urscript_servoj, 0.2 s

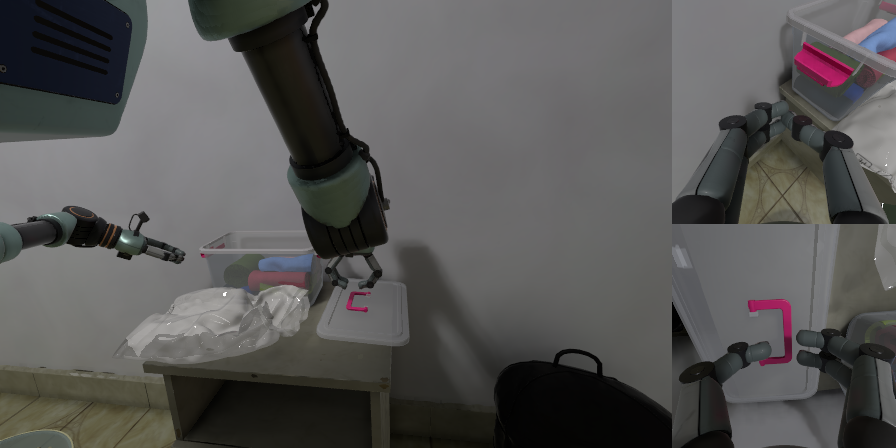R joints 22 15 71 19 -93 -85, 534 -338 54, 2 9 -100, 18 98 9, 24, tips 0 -21 130, 12 20 131, -12 20 130. L joints 24 6 62 61 -61 14, 653 129 116, 48 -69 -54, -82 -57 0, 0, tips 0 5 145, 12 -3 147, -12 -5 146. Torso joints 546. Base. Camera -198 -315 388, 97 1 -23, 0 -100 -6
servoj([0.3825, 0.2690, 1.2345, 0.3390, -1.6148, -1.4753]) # right
rq_move(207) # right
set_thumb([0.000, -0.021, 0.130]) # right
set_index([0.012, 0.020, 0.131]) # right
set_middle([-0.012, 0.020, 0.130]) # right
servoj([0.4164, 0.1093, 1.0768, 1.0633, -1.0646, 0.2489]) # left
rq_move(255) # left
set_thumb([0.000, 0.005, 0.145]) # left
set_index([0.012, -0.003, 0.147]) # left
set_middle([-0.012, -0.005, 0.146]) # left
set_torso([0.546])
set_base([0.000, 0.000, 0.0000])

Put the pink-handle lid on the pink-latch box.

servoj([0.3852, 0.2602, 1.2104, 0.3302, -1.5942, -1.4802]) # right
rq_move(206) # right
set_thumb([0.000, -0.022, 0.129]) # right
set_middle([-0.012, 0.020, 0.131]) # right
set_thumb([0.000, 0.003, 0.145]) # left
set_index([0.012, -0.002, 0.146]) # left
set_middle([-0.012, -0.004, 0.145]) # left
set_base([0.000, 0.000, 0.0004])
